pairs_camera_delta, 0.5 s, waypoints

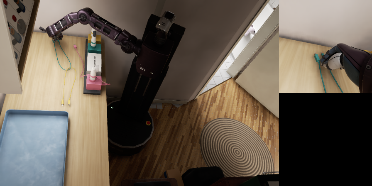R -613 -383 1718, -45 46 76, 37 -68 63, 0, tips 14 36 104, 20 44 105, 5 41 104, -8 34 53, -18 32 48. Base. Camera 1290, 24 -59 -77

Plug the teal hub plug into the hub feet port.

position x=+12 y=-25 z=+39 rotation rx=-5.4 ry=+9.3 rz=-3.5 grip=+33 thumb thumb_x=-1 thumb_y=-19 thumb_z=+1 index index_x=+0 index_y=+18 index_z=+0 middle middle_x=+0 middle_y=+21 middle_z=+1 ring ring_x=+0 ring_y=+0 ring_z=+2 little little_x=+0 little_y=+0 little_z=+2 | base forward=+0 left=+0 turn_left=+0.0
